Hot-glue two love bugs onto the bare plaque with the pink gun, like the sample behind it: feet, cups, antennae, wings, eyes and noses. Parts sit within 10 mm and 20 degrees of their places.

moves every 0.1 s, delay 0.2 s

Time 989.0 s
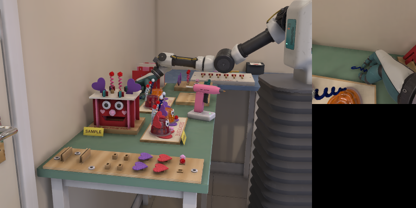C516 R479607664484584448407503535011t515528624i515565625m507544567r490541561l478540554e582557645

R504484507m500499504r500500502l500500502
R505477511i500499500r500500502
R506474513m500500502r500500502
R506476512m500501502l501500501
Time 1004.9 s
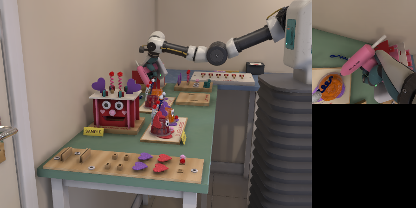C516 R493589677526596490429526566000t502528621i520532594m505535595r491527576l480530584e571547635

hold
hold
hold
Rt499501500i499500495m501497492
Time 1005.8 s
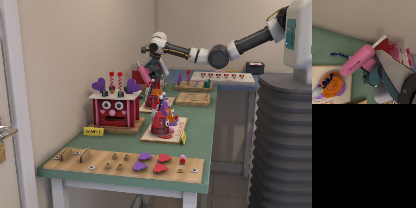C516 R495590676526596490429526566000t499528620i519531591m505533592r491526575l480530584e573551635

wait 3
Rt498502499i500499494m500496489
Rt497502499
R502497499
hold
hold
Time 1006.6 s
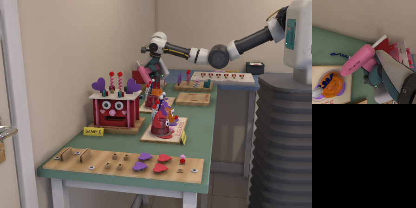C516 R495590676526596490429526566000t496529619i519531588m505532589r491526575l480530584e573551635

hold
Rt498502499
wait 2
R500498498
R498500496
R497500495
hold
R501499499
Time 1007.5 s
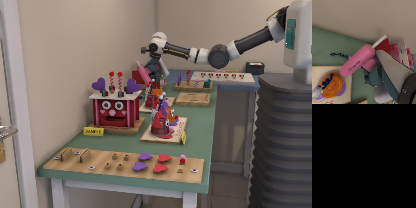C516 R494590676526596490429526566000t495529618i519531588m505532589r491526575l480530584e573551635

R502502502
R502503503
R502502501
hold
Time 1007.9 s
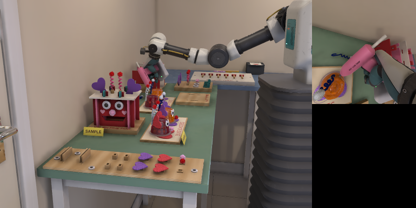C516 R494591675526596490429526566000t495529618i519531588m505532589r491526575l480530584e573550634

hold
hold
Ri500501506m500503508
Rm500506510
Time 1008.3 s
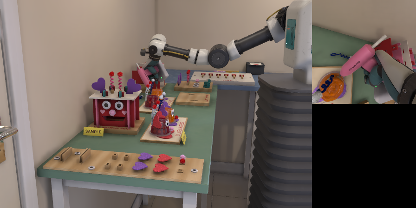C516 R494592676526596490429526566000t495529618i519531588m505532589r491526575l480530584e573550635

Rt498501499i501502506m500508512
Rt498501499i501501505m500507510
Rt498500499i500500504m500501505
Rt497501499i499499503m500497501
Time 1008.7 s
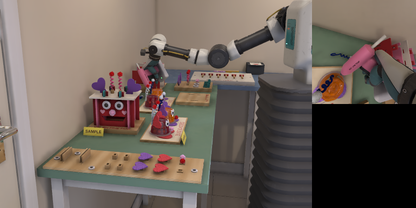C516 R494592676526596490429526566000t494530618i520533597m505538601r491527576l480531584e573550635

Ri499498502m500495498
hold
Ri500501502
Rt498501499
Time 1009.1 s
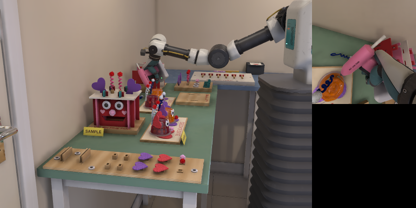C516 R494592676526596490429526566000t491530617i519532601m505536604r491527576l480531584e573550635

hold
Rt498501499
hold
R497493502t499501499
R490486506
R486474504498499503500
R488464494495497509500
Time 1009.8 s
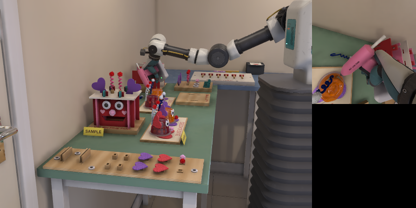C516 R492591677526596490429526566000t488531615i519533603m505535603r491527576l480531584e571547635

R493457484493495513500
R498457476491493515500
R503461468487489516500
R508467460483485517500
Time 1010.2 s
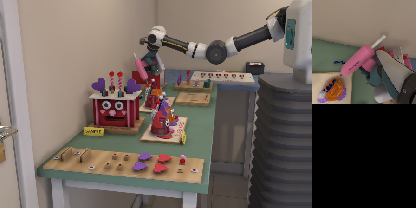C516 R488579674516598485424522561000t488531615i519533603m505535603r491527576l480531584e571546636

R514475455480483518500
R523486449478483519500
R530497446476484518500
R537504441474485517500
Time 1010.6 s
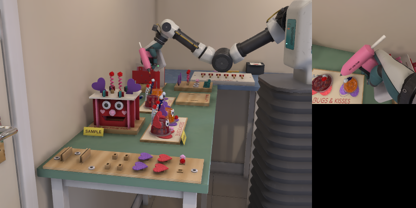C516 R491568656496592462409512539000t488531615i519533603m505535603r491527576l480531584e583560644

R546509432471487515500
R556514421468488513500
R564519416465489511500
R569524418463490509500
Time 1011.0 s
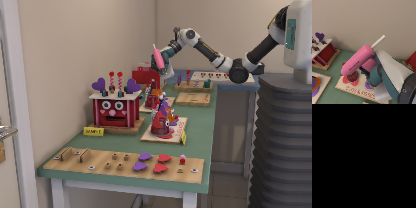C516 R507571631488572432402502519000t488531615i519533603m505535603r491527576l480531584e609574653

R570529424462491508500
R566532434464492508500
R561535443466494509500
R551534455472496508500
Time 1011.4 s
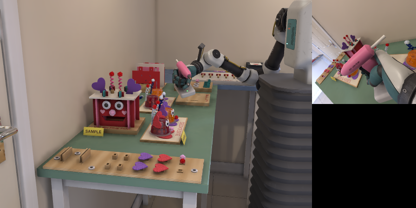C516 R533580601492532405400497507000t488531615i519533603m505535603r491527576l480531584e640584650

R531528473482498505500
R512519489
R501511499499500500500
hold
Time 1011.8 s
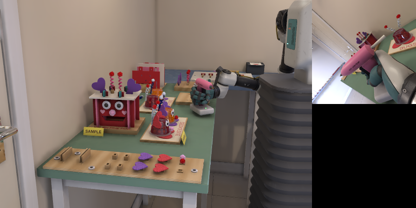C516 R547588589494505400401490505000t488531615i519533603m505535603r491527576l480531584e654586642

hold
hold
Rr500500496
Rr500500498l501500500
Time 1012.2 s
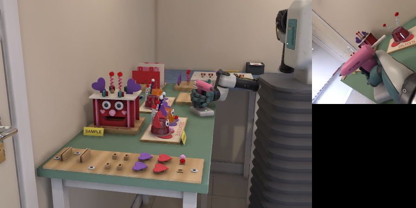C516 R547590589494505400401490505000t488531615i519533603m505535603r491527576l480531584e654587642

Rt500499500r500501500l500501500
Rt499497500i500502501m500503501r499502501l499502501
Rt499495501i501504502m500505502r499503501
Rt505482505i502521514m500526513r498518523l498524519
Rt511473507i502540520m500540518r497549540l497546526
R500497513t518477506i501544517m500539516r499555536l496547519
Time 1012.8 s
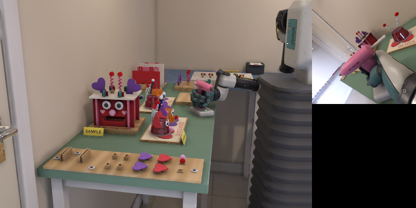C516 R547590589494506400401490505000t488527616i520536605m505540605r490529579l478533587e654587642

R502494534t514490503m499529508r499537517l497531504
R503492553t514498502i500518502m499516503r498519504l498515498
R504491558t509500501i500510500m499509501r499509502l499510497
R502491543t507499500i500507500r499507501l499508498
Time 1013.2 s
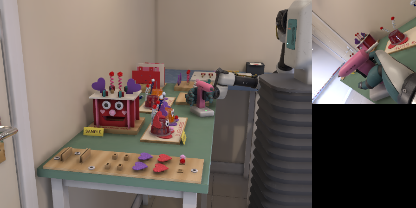C516 R548589599495506400401491505069t508502624i521585625m504587625r488585620l474586610e653579657

R500494520t503499500m500502500r500504501
Rr500502500
Rm500501500
Rr500501500
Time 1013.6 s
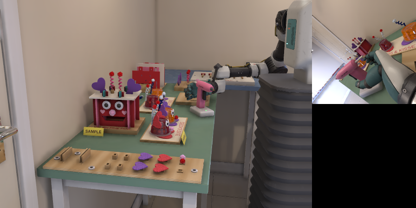C516 R548587611494506400401491505075t514501624i521592625m504591625r487592622l473593608e651568670

R500499499l500501500
Rt501498500i499503500m500492499r500497500
Rt501494500i497508500m500473489r500480495l501488503
Rt500489499i495511499m501456466r501456477l504463498
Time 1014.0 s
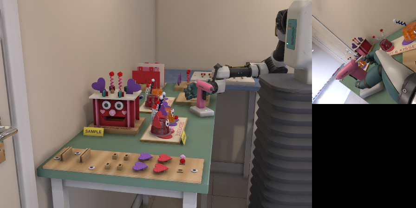C516 R548587611494506400401491505076t515501624i521593625m504590625r487592622l473594607e651569670

Rt500489499i495510498m502463455r502454454l507447473
Rm502482464r502472453l504462453
Rm501496483r501492470l502486459
Rm500500494l499501481
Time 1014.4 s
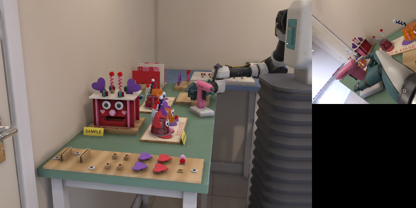C516 R548587611494506400401491505071t515489623i516605624m505545585r489543586l479543593e651569670

Rm500500498r501500498l500501492
R494496506504500500500t500513502i500493502r501500499
R476487530515501499500t500517502i500489502r500500499
R455478558528503499500i500484501
